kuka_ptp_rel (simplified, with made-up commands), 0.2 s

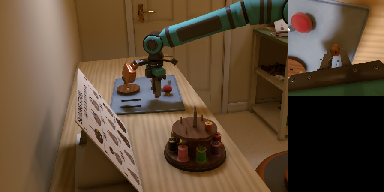R joints 44 11 97 0 72 -36, 560 -489 65, 0 0 -100, 14 99 0, 22. Camera 1229 633 601, -44 -81 -39, -87 50 -6

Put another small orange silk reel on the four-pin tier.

PTP_REL {A1 -2.97, A2 -2.44, A3 1.17, A4 0.00, A5 1.29, A6 2.97}
GRIP(15.9)
